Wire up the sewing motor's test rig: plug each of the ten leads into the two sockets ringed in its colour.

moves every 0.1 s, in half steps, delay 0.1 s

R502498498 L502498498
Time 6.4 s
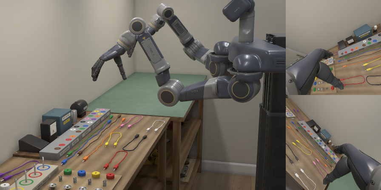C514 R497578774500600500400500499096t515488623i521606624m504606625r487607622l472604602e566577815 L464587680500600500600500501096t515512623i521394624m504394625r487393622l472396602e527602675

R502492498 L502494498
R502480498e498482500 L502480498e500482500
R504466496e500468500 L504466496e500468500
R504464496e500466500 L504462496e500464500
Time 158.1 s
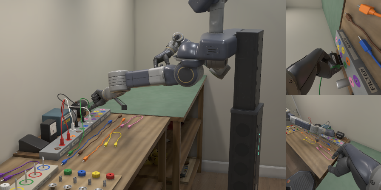C514 R524612838506582443401500490014t515526624i515566625m507544574r490540566l479539559e605608838 L429652800420560509493505400000t515463624i516443626m507455562r490457556l478458551e473595695

L502510496t504470486i506531484
L504506496
L506506494
hold
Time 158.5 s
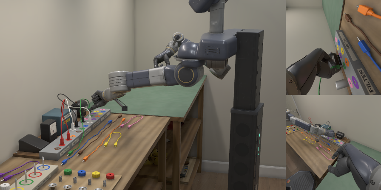C514 R524612838506582443401500490014t515526624i515566625m507544574r490540566l479539559e605608838 L430653800420559510493507400000t514463624i516443626m507455562r490457556l478458551e473596695

hold
hold
hold
hold
L502504494
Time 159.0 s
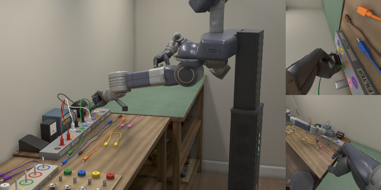C514 R524612838506582443401500490014t515526624i515566625m507544574r490540566l479539559e605608838 L430653800420559510493507400000t514463624i516443626m507455562r490457556l478458551e473596695

L502502492
L504504490
L504504490
L502502494
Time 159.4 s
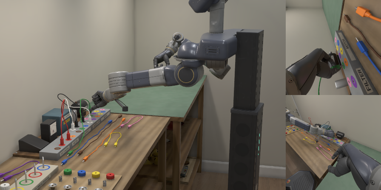C514 R524612839506582443401500490014t515526624i515566625m507544574r490540566l479539559e605608838 L431654799420560510493506400000t514463624i516443626m507455562r490457556l478458551e473597694

L500502496
Lt503471487
hold
hold
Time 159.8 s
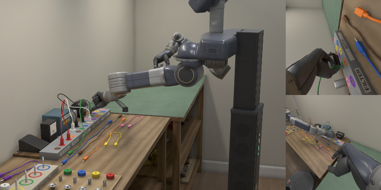C514 R524612839506582443401500490014t515526624i515566625m507544574r490540566l479539559e605608838 L431654799420560510493506400000t514463624i516443626m507455562r490457556l478458551e473597694

hold
L502500496
hold
hold
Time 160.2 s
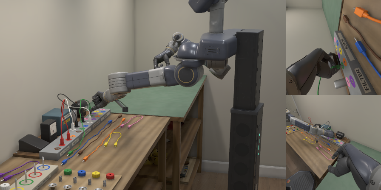C514 R524612839506582443401500490014t515526624i515566625m507544574r490540566l479539559e605608838 L431654799420560510493506400000t514463624i516443626m507455562r490457556l478458551e473597694

hold
L498504496496500484500t506460477i509542473
L496506496492502468500t507455472i511546467
L494506494490502464500i511546466e500454518
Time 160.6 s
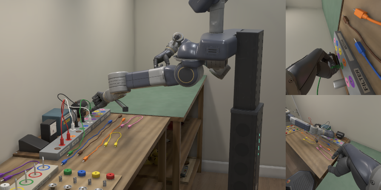C514 R524612838506582443401500490014t515526624i515566625m507544574r490540566l479539559e605608838 L431655799423563509493506400000t514463624i516443626m507455562r490457556l478458551e473595695

L494506494490500464500i511548465e504482514
L498510494494500472500t508460475i512550464
L500516492496500486500
L502522490498500494500t508463477i512553463
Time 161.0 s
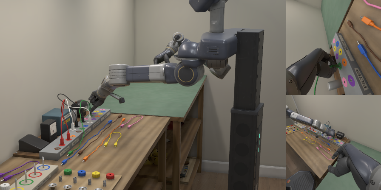C514 R524611838506582443401500490014t515526624i515566625m507544574r490540566l479539559e605608838 L430656798441580506493502400000t512458622i515438626m507455563r490457556l478458551e473589697

L502528488
L498526488
L500524486
L498526486
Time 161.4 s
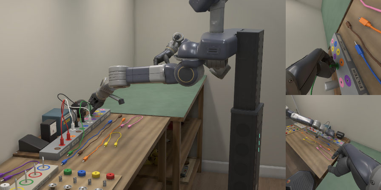C514 R524612838506582443401500490014t515526624i515566625m507544574r490540566l479539559e605608838 L431658798442581507493503400000t510457622i515437626m507455562r490457556l478458551e473591696

L498526486t511466480i513556462
L498524488t512464476i512554466
hold
hold
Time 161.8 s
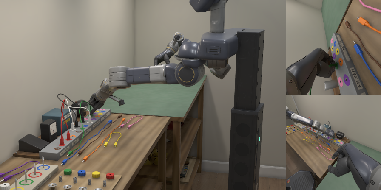C514 R524612838506582443401500490014t515526624i515566625m507544574r490540566l479539559e604608838 L431659797442581507493504400000t509454621i515435627m507455562r490457556l478458551e473591696

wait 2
L498520492t512468480i512553469m500500501
L498520494t509485492i507537484m500502503r500500503l501501503
L498514498t506508502i502512496m500500506r500504505
L500508500498500500500t506518504i500500499m500500510r500503509l501502507
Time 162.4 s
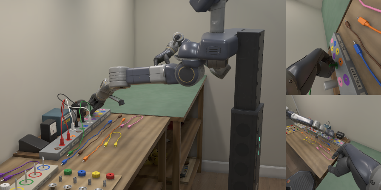C514 R524611838506582443401500490014t515526624i515566625m507544574r490540566l479539559e604608838 L431659797442581507493504400000t509454620i515435627m507456564r490457557l478459552e473591696

L502500502t506517503i500497499m500500508
L504486502t503512502i500498499
L512472500502500502500t502508501i500497500l500500502
L520462498t500501500i500499500m500500501r500500501
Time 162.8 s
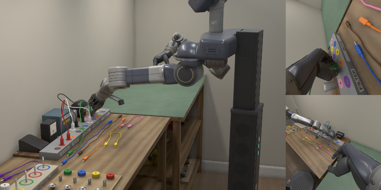C514 R524612839506582443401500490014t515526624i515566625m507544574r490540566l479539559e605608838 L430659798442581507493503400012t516472624i515435625m507456573r490460565l479461558e473591697

L526450494500498498500t499499500
L530436488500498494500t499499500i500499500
Re496502500 L526420472500492486500e490448472
Re498502500 L520414452498486478500e490442460
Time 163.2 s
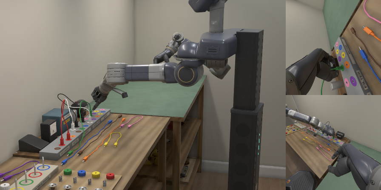C514 R524612839506582443401500490014t515526624i515566625m507544574r490540566l479539559e605608838 L436648797443582507493504400014t516473624i515434625m507456574r490460566l479461559e471585693

L514414428498482470500e492446440
L512418408500480464500
L512428394502480464500
L512438388502482466500e502476404
